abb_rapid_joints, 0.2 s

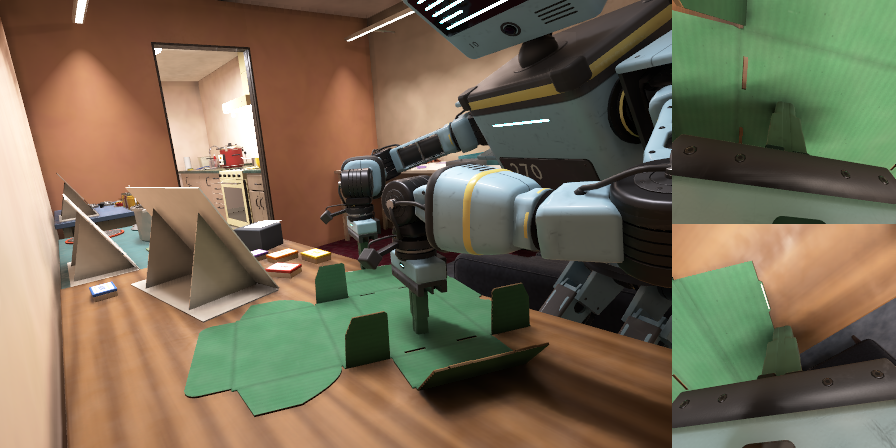R joints 97 43 -81 110 72 -90 65, 466 -195 12, 0 -1 -100, 0 -100 1, 0. L joints 94 38 -77 108 70 -93 68, 472 162 15, 0 1 -100, 1 -100 -1, 0. Torso joints 377. Base. Camera 694 713 321, -18 -96 -21, -97 20 -11
T_ROB_R: MoveAbsJ [96.8,43.4,-81.0,109.9,72.4,-89.9,65.1], vmax, fine, tool0;
T_ROB_R: g_MoveTo 0.0;
T_ROB_L: MoveAbsJ [94.3,37.8,-77.2,107.6,70.2,-93.4,67.6], vmax, fine, tool0;
T_ROB_L: g_MoveTo 0.0;
Set_torso [377.2];
Set_base [0.0,0.0,0.0];

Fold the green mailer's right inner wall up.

T_ROB_R: MoveAbsJ [97.0,42.8,-80.9,109.4,72.6,-89.8,64.7], vmax, fine, tool0;
T_ROB_L: MoveAbsJ [93.6,37.7,-77.6,107.0,69.7,-92.5,67.3], vmax, fine, tool0;
T_ROB_L: g_MoveTo 0.5;
Set_base [0.0,0.1,0.0];
